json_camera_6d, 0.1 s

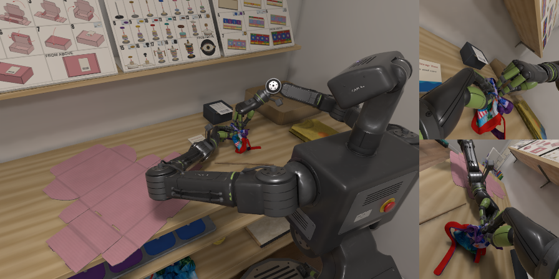R 138 -56 1173, -21 83 52, -93 -1 -36, 0, tips 15 41 125, 24 48 125, 6 51 126, -10 43 56, -22 42 51. L 109 -34 1167, 92 -8 39, 36 54 -76, 0, tips 15 -41 124, 24 -51 125, 6 -50 124, -10 -43 56, -22 -42 51. Base. Camera 1466, 2 -82 -57
{"right": {"position": [0.138, -0.056, 1.173], "rotation": [0.291, 0.557, -0.778, -0.934, -0.010, -0.357], "gripper": 0.000, "thumb": [0.015, 0.041, 0.125], "index": [0.024, 0.048, 0.125], "middle": [0.006, 0.051, 0.126], "ring": [-0.010, 0.043, 0.056], "little": [-0.022, 0.042, 0.051]}, "left": {"position": [0.109, -0.034, 1.167], "rotation": [0.154, -0.836, -0.527, 0.364, 0.544, -0.756], "gripper": 0.000, "thumb": [0.015, -0.041, 0.124], "index": [0.024, -0.051, 0.125], "middle": [0.006, -0.050, 0.124], "ring": [-0.010, -0.043, 0.056], "little": [-0.022, -0.042, 0.051]}, "base": [0.000, 0.000, 0.000]}

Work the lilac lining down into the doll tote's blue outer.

{"right": {"position": [0.139, -0.051, 1.177], "rotation": [0.291, 0.557, -0.778, -0.919, -0.062, -0.388], "gripper": 0.000, "thumb": [0.022, 0.085, 0.097], "index": [0.016, 0.027, 0.114], "middle": [0.003, 0.028, 0.111], "ring": [-0.010, 0.043, 0.056], "little": [-0.021, 0.042, 0.051]}, "left": {"position": [0.109, -0.034, 1.167], "rotation": [0.153, -0.836, -0.528, 0.364, 0.544, -0.756], "gripper": 0.000, "thumb": [0.021, -0.081, 0.099], "index": [0.017, -0.029, 0.114], "middle": [0.004, -0.032, 0.113], "ring": [-0.011, -0.042, 0.056], "little": [-0.021, -0.041, 0.052]}, "base": [0.000, 0.000, 0.000]}
